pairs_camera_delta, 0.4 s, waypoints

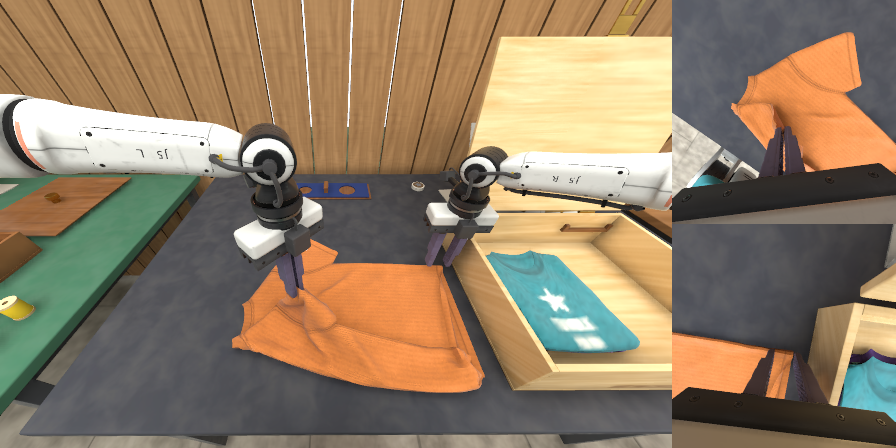R 260 92 569, 0 74 67, 100 0 0, 35. L -80 121 429, 1 79 61, 67 -45 59, 4. Base. Head 0 42. Camera 1286, 0 -74 -67

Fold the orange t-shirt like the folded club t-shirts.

R: position x=+0 y=+0 z=+0 rotation rx=+0.3 ry=+0.3 rz=+0.2 | L: position x=-2 y=+1 z=-5 rotation rx=-0.3 ry=-0.1 rz=+0.1 grip=-3 | base forward=+0 left=+0 turn_left=+0.0 | head pan=+0.1 tilt=+0.0
